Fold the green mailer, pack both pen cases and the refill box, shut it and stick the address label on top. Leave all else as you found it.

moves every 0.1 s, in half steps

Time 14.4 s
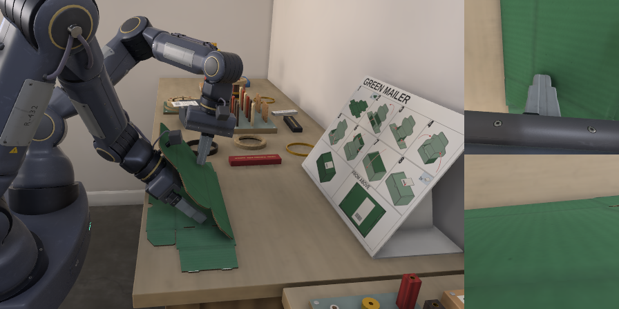C523 R493607435572568512516500401100e448505381 L490593462480598496403479485000e444527515

L499478517
L502446537
L520428546
R496522495497500510500 L543430543
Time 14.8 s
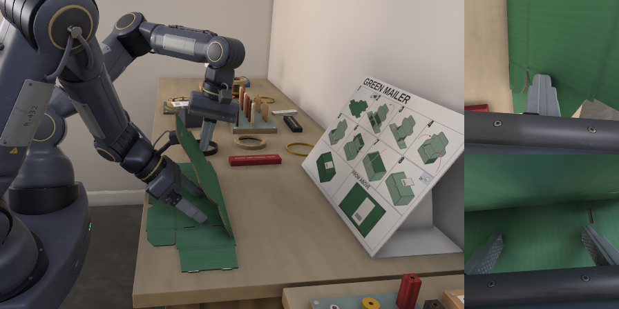C523 R493607435572569512516500401100e448505380 L490585467480598496403480485000e440525516

R498524493494502528500 L565446530502500497500
R496526492490502545500 L581466516503500492500
R496526492488502551500e522512471 L587482511503500487500
R496526492490502553500 L590488511503500482500
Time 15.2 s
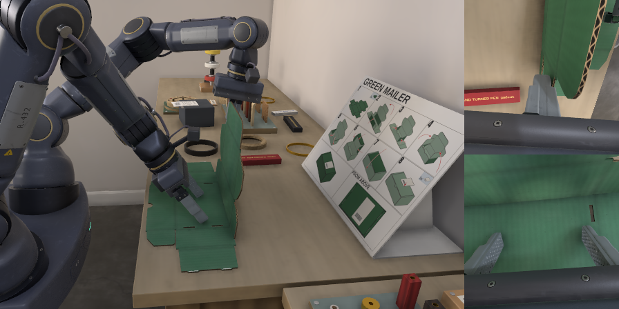C523 R493608435553585508516500401100e448505375 L508575473485599497402485485000e448528509

R499526492489502550500 L581482512505500474500
R500526493491502548500 L561470512504500468500
R500526493490502545500 L493466520504500478500e460474532
R499526494492502547500 L428470528
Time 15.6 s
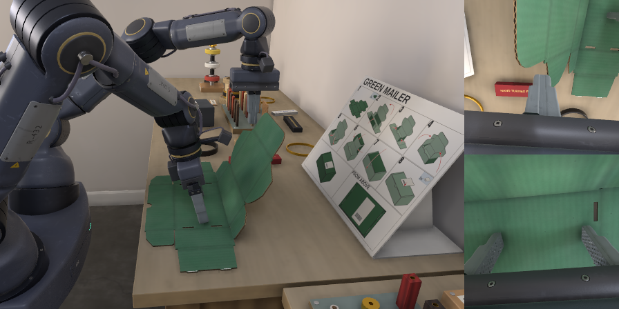C523 R492608435519598503516500401100e457511371 L518569477502600500401502484000e447526508

R499526494492502544500 L393474531500500497500
R501524496491502541500 L390482522
R501520496492504537500 L392502500
R501520496493504532500 L394524477
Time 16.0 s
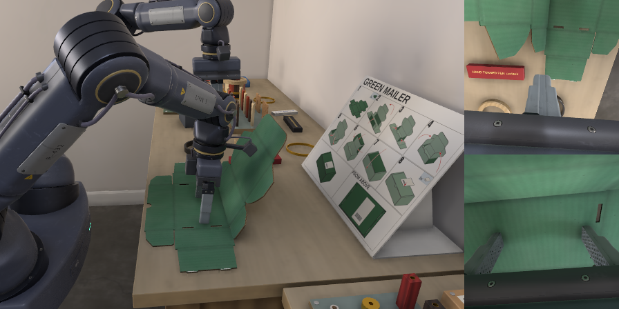C523 R492608435487599498517500401100e467520373 L495566481505600500401504484000e425515519

R502520494494504521500 L403544456e435474506
L414554444
L421558439
L422558438
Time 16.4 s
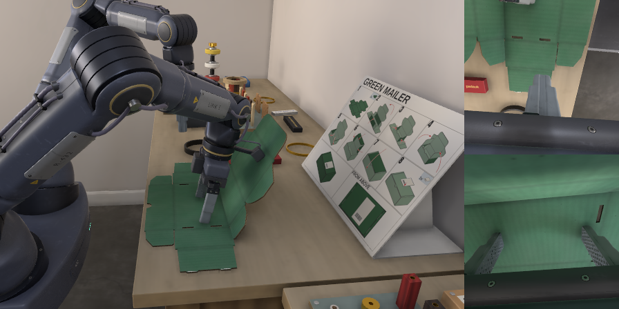C523 R492608435478597496517500401100e470523374 L476577470504600500401504484000e413510518

L423558436
L429560435499498502500
L444566429500492503500
L459574426501486506500
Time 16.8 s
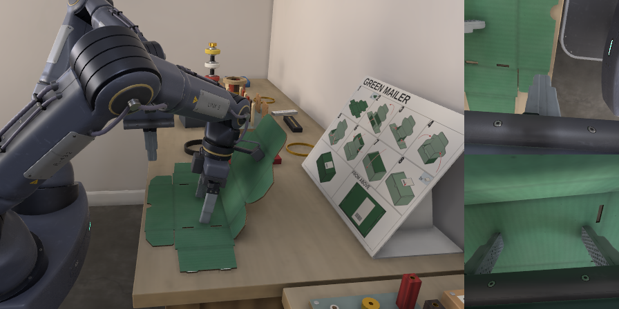C523 R492608435478598496517500401100e470523374 L460592455503600501402503482000e415508515

L476582433501484506500e596530473
L487586447501486506500
L496562472
L503530492
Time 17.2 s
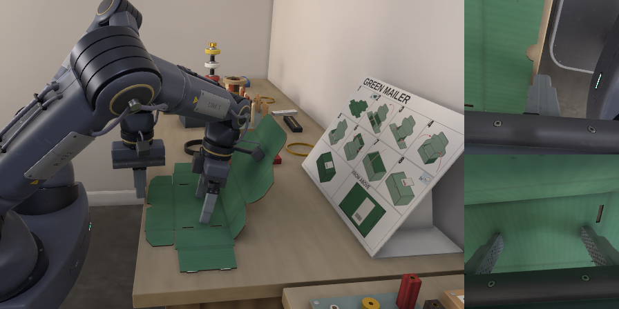C523 R492608435478597496517500401100e470523374 L457608444499600502404500473000e433514508

R501522496 L510510500
L514502501
L514500501
R501522496499502502500 L512500501
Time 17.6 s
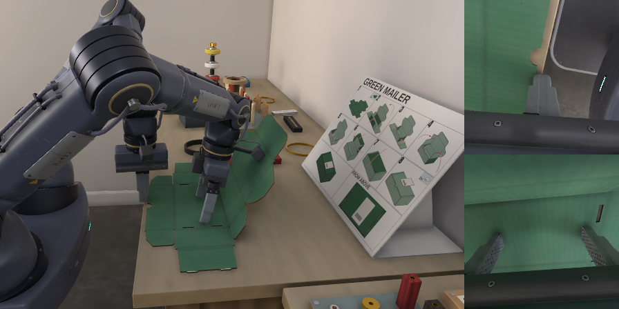C523 R493608435478598496516500401099e470523374 L458609444499600502404499473000e435515508

hold
R499522494
hold
hold
L510498497489498494500
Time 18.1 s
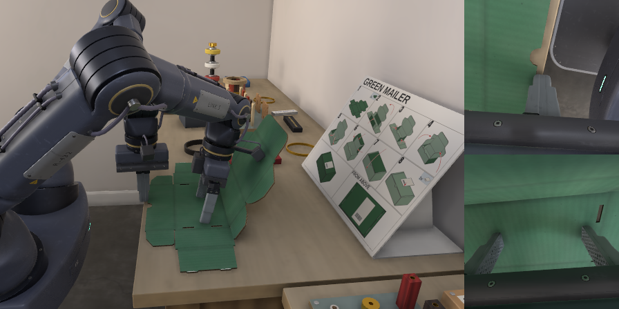C523 R493608435478598497516500401099e470523374 L458609444498600501404499473000e435516508

L509498495477496490500
L508496493465498486500
L508496493461502485500
L510496497475516481500
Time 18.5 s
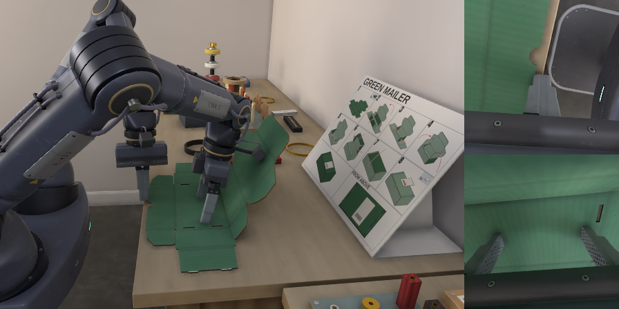C523 R493608435478598497516500401099e470523374 L459609444505598480404499473000e425515517

L511496499491526475500
L511496499500520464500
L514494498501508456500e447462477
L512490497502502458500e449460468
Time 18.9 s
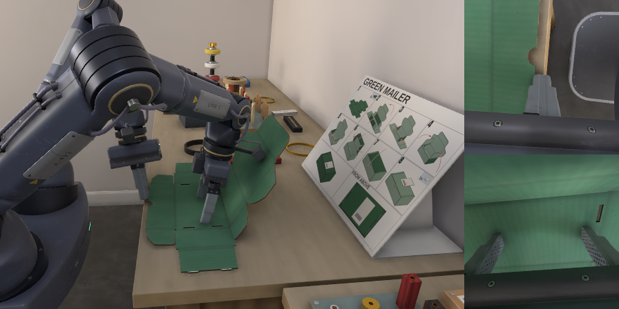C523 R493608435479598497516500401099e470523374 L459609444525594475404522485000e417510517

L511484499502502464500e454466467
L512478497502502471500
L514476498502500481500
L520476497500500490500
